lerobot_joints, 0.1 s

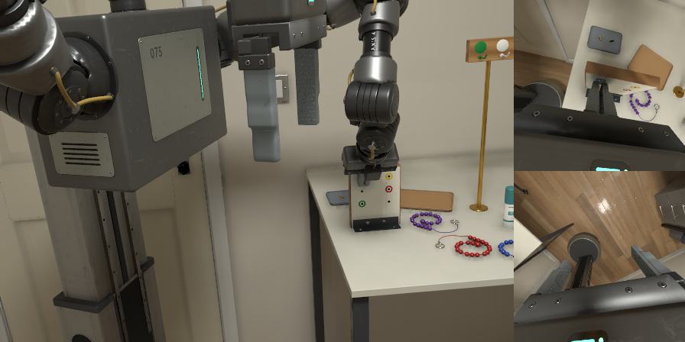R joints -28 141 43 109 -76 42 146, 454 -358 427, 0 0 -100, 0 -100 0, 110. L joints 107 6 -144 113 -72 18 115, 398 316 128, -25 61 -75, 92 38 0, 3. Torso joints 887. Base. Camera 593 -773 536, -37 87 -32, 93 36 -8
{"right_j1.pos": -27.7, "right_j2.pos": 141.2, "right_j3.pos": 43.4, "right_j4.pos": 108.7, "right_j5.pos": -75.9, "right_j6.pos": 41.9, "right_j7.pos": 145.6, "right_grip.pos": 100, "left_j1.pos": 106.7, "left_j2.pos": 5.8, "left_j3.pos": -144.4, "left_j4.pos": 113.1, "left_j5.pos": -72.1, "left_j6.pos": 17.7, "left_j7.pos": 115.0, "left_grip.pos": 3, "t1.pos": 887.1, "forward.pos": 0.0, "left.pos": 0.0, "turn_left.pos": 0.0}

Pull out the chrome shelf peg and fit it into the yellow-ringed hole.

{"right_j1.pos": -27.7, "right_j2.pos": 141.2, "right_j3.pos": 43.3, "right_j4.pos": 108.7, "right_j5.pos": -75.9, "right_j6.pos": 41.9, "right_j7.pos": 145.5, "right_grip.pos": 100, "left_j1.pos": 106.7, "left_j2.pos": 5.4, "left_j3.pos": -144.2, "left_j4.pos": 112.7, "left_j5.pos": -72.2, "left_j6.pos": 18.0, "left_j7.pos": 115.0, "left_grip.pos": 0, "t1.pos": 887.1, "forward.pos": 0.0, "left.pos": 0.0, "turn_left.pos": 0.0}
